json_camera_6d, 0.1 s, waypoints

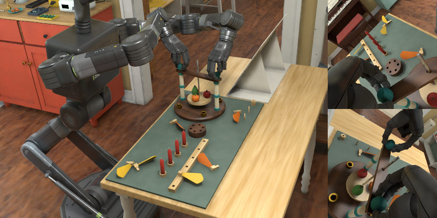R 71 -184 1764, 8 85 52, 68 33 -65, 20, tips 13 28 125, 23 64 125, 6 63 125, -10 41 57, -22 41 52. L 210 -138 1668, 8 85 51, 60 -45 66, 20, tips 16 -28 124, 24 -63 126, 6 -63 125, -10 -41 57, -21 -41 52. Base. Camera 955, -8 -85 -52
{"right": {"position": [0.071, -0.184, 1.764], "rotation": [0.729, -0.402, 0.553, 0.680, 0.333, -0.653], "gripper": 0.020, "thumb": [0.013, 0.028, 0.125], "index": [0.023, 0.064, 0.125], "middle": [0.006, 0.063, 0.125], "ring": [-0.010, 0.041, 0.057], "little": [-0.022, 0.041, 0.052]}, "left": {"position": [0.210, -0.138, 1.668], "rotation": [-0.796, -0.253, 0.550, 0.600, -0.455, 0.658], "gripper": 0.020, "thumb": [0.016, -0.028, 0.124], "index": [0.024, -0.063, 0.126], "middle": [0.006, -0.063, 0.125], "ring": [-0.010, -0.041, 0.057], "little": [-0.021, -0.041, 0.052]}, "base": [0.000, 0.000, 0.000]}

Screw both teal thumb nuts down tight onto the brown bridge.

{"right": {"position": [0.071, -0.183, 1.764], "rotation": [0.782, -0.370, 0.501, 0.618, 0.362, -0.698], "gripper": 0.005, "thumb": [0.017, 0.041, 0.121], "index": [0.023, 0.060, 0.124], "middle": [0.006, 0.057, 0.123], "ring": [-0.010, 0.041, 0.057], "little": [-0.021, 0.041, 0.052]}, "left": {"position": [0.210, -0.138, 1.668], "rotation": [-0.746, -0.294, 0.598, 0.662, -0.433, 0.612], "gripper": 0.005, "thumb": [0.015, -0.039, 0.121], "index": [0.023, -0.056, 0.124], "middle": [0.006, -0.058, 0.123], "ring": [-0.009, -0.041, 0.057], "little": [-0.021, -0.041, 0.051]}, "base": [0.000, 0.000, 0.000]}
